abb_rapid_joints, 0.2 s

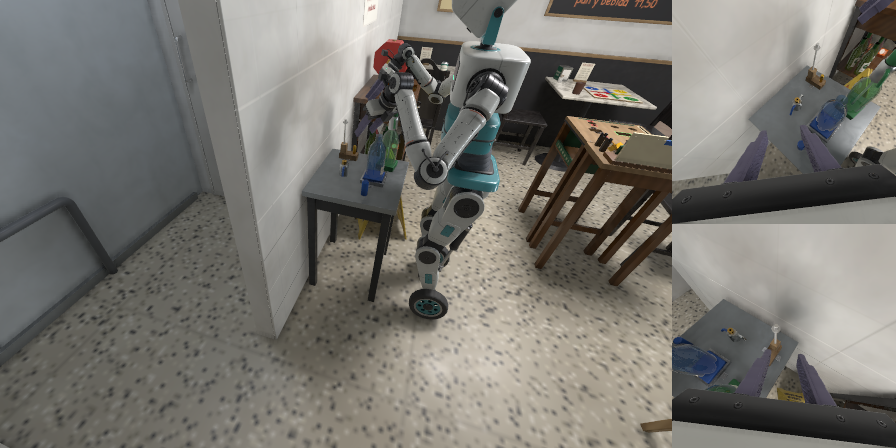R joints 29 41 -9 121 -127 98 9, 510 -256 1011, 53 24 -81, 41 -91 0, 48. L joints 26 46 -10 136 -114 97 11, 428 196 1027, 45 -37 -81, -64 -77 0, 60. Torso joints 399. Base. Camera 214 1318 1496, 21 -74 -64, -95 -30 4
T_ROB_R: MoveAbsJ [28.9,40.7,-8.9,121.5,-126.8,97.7,9.3], vmax, fine, tool0;
T_ROB_R: g_MoveTo 47.6;
T_ROB_L: MoveAbsJ [26.5,46.3,-9.7,135.6,-113.7,97.4,10.6], vmax, fine, tool0;
T_ROB_L: g_MoveTo 59.9;
Set_torso [399.1];
Set_base [0.0,0.0,0.0];

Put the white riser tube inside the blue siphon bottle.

T_ROB_R: MoveAbsJ [32.3,35.3,-17.2,119.0,-137.2,97.1,17.1], vmax, fine, tool0;
T_ROB_L: MoveAbsJ [26.4,46.3,-9.6,135.7,-113.7,97.3,10.6], vmax, fine, tool0;
Set_base [0.1,0.0,0.0];
